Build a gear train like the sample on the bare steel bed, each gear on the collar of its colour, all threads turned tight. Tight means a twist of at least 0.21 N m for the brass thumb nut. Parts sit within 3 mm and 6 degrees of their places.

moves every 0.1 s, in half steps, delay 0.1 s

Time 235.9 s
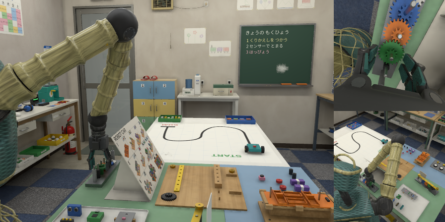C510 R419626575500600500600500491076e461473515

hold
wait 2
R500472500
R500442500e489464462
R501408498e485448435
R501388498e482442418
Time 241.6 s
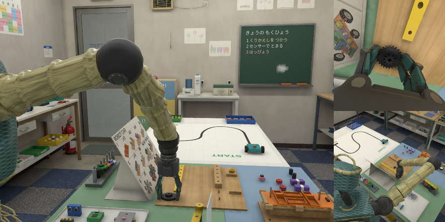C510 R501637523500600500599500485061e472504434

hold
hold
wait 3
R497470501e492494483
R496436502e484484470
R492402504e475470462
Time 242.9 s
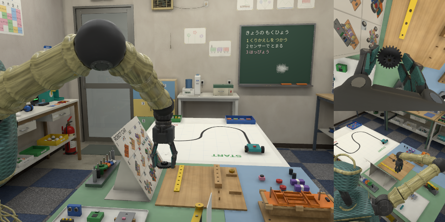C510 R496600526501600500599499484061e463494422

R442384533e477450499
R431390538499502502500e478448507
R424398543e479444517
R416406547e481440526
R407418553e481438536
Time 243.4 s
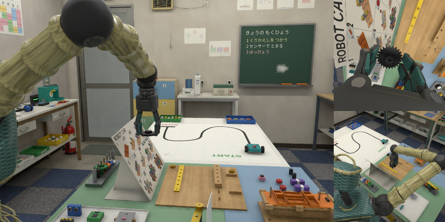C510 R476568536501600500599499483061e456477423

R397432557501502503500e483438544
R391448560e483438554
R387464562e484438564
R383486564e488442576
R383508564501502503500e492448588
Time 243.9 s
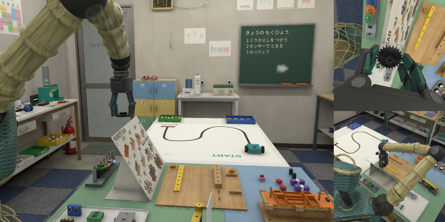C510 R450556550501600500598499482061e452463434

R390536561e497456602
R399562555e502468609
R417584546e510484612
R436598535e514498610
R454604522e517510600
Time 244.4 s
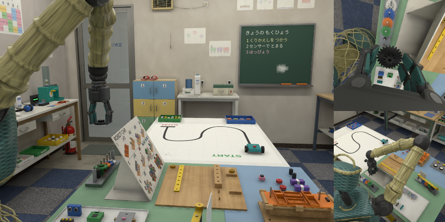C510 R423574565500600499598499481061e451451469

R468602515e520520590
R483596508e520526578
R491588503e518528570
R494580501e517528562
R497572501e514528555
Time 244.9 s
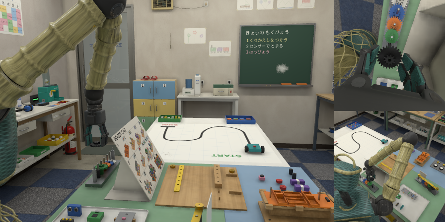C510 R418599567500600500598500481061e456458490

R500562500e512526547
R500550500e511524538
R498540499e508520532
R498534499e507518526
R500524500e504512519
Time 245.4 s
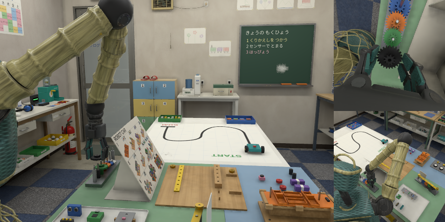C510 R418611567500600500598500481061e459463499

R500516500e503508514
Re501504506
hold
hold
R499500502
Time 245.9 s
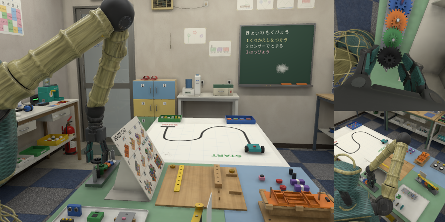C510 R418614567500600500598500481061e459465502

hold
hold
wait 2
R498504499
R498510499
R500512500
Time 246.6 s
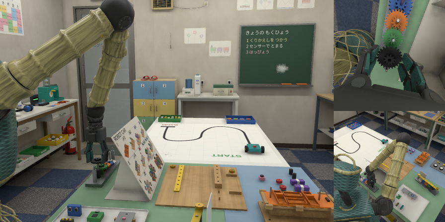C510 R418615568500600500598500481061e459465502

R500510500
R500510500
R500510500
R500512500
R498512499
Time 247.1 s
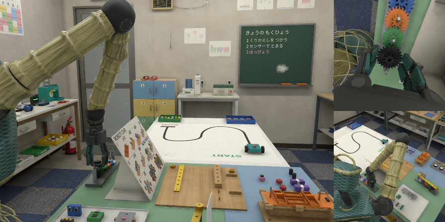C510 R418618567500600500598500481061e460467505

R497510501e504510508
R499510502e506510506
R500510500e503508507
R500512500e502508508
R500512500e502508508
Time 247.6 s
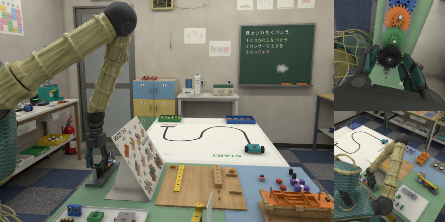C510 R418621567500600500598500481061e461469507

R500510500e502508508
R500510500e503508507
R500510500e503508507
R500506500e501506506
Re501502503
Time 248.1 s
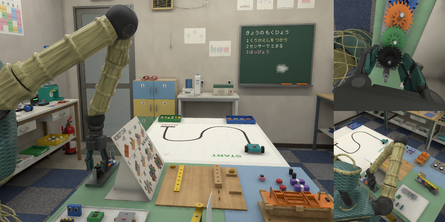C510 R418624567500600500598500482061e462471509

hold
hold
R500500500
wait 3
R500500500500500500513
hold
hold
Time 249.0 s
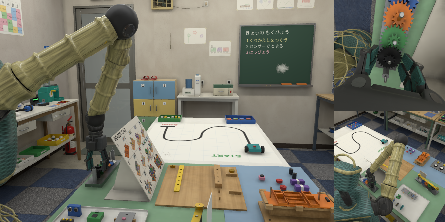C510 R418624567500600500598500481074e462471509

hold
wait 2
R499472502
R499442502
R500410500e480446436
R500390500e479444416
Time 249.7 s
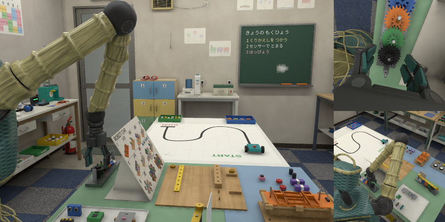C510 R418616567500600500598500481074e459463501

R504378501e476448402
R511374502498500499464e477456401
R518374502e479466402
R525376502e479474405
R537380503499498502500e482484411
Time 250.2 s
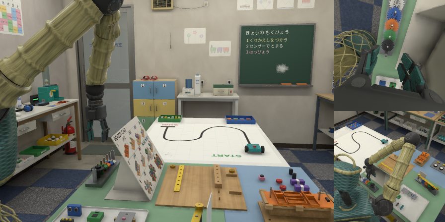C510 R421583568501600500598499482038e452452474

R550386504e487492419
R569400505e494500433
R582418507498498499500e501510448
R598444508
R611470506500498500500
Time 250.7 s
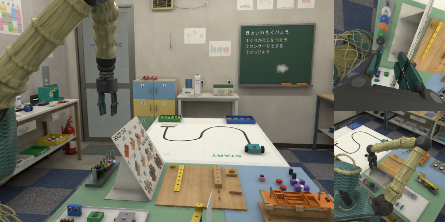C510 R438556568500600500599500483038e451453457

R618500506500498500500
R621526506498498499500e534540503
R621548506498498499500e539546514
R615562507499498497500e538546518
R607574506499498497500
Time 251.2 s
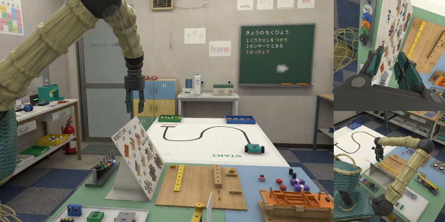C510 R470560570499600500599501485038e460464458

R600582504499498497500
R594590503501498498500e536552529
R589596504501498498500e536558529
R583602502e536558533
R575606502e533558537
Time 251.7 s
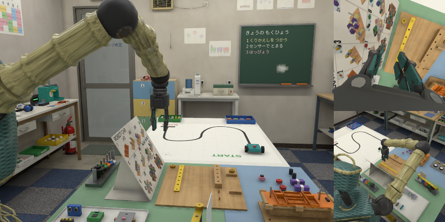C510 R493580571499600500599501487038e468475464

R567610504e532560535
R558612503e529562536
R547606502501498496500e526558534
R533600500
R519588501501500498500
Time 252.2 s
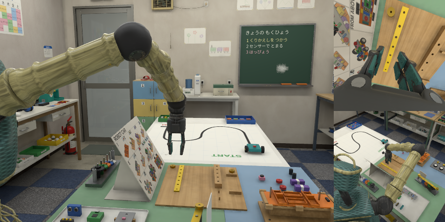C510 R510609572499600499599501488038e476491474

R512576501
R506562499e511534517
R501550498e508528510
R500534500e504518508
R497522501e503510507
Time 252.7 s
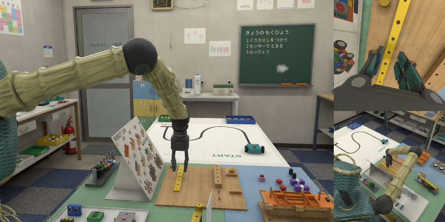C510 R514629572500600500599500488038e479502481

R499510502e502506504
hold
hold
hold
R497500501
hold
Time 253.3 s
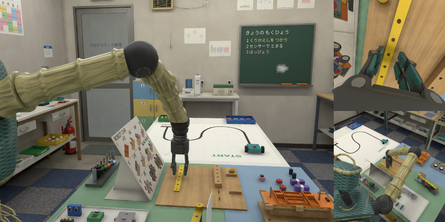C510 R514631572500600500599500488038e480503481

hold
hold
R497506501
R496514502
R496520502
R497518501
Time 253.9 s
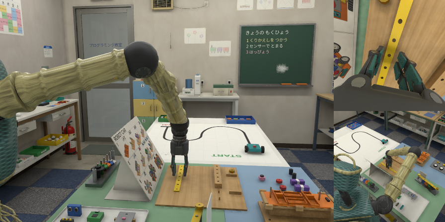C510 R513632572500600500599500488038e480503482

R497514501
R497510501
hold
R500500500
R500498500500500500462
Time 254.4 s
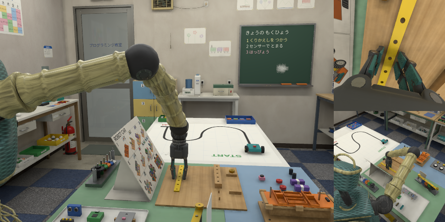C510 R513636572500600500599500488038e480505483

hold
hold
hold
hold
hold
R500470500
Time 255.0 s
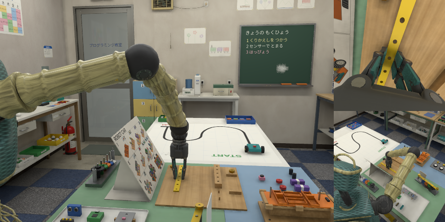C510 R513636572500600500599500488023e480505483

R500438500e492470476
R496402502e488456468
R489382502e482442466
R479372506e476434467
R470372506e475436469
